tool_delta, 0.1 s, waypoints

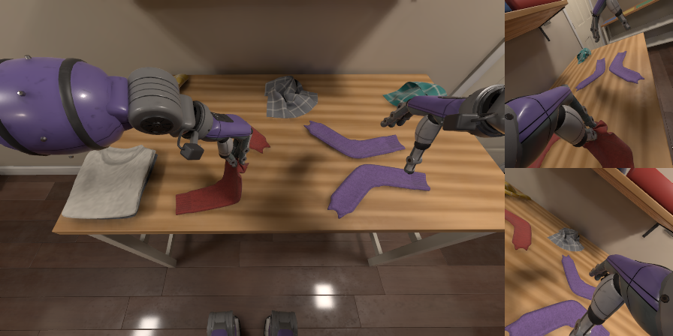R 294 324 268, 0 100 0, 1 0 100, 96, tips 15 -12 123, 21 106 124, 4 106 125, -13 107 122. L -31 385 271, 6 99 -8, -78 0 -63, 0, tips 15 -36 125, 22 -49 125, 3 -46 124, -12 -47 122. Base. Head 0 57. Camera 1306, 0 84 54, 100 0 0

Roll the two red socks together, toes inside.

R501500500500500499500t500500500 L493503485500499501501t505463481i496521489m503509495r500499500 B500500500 E495496
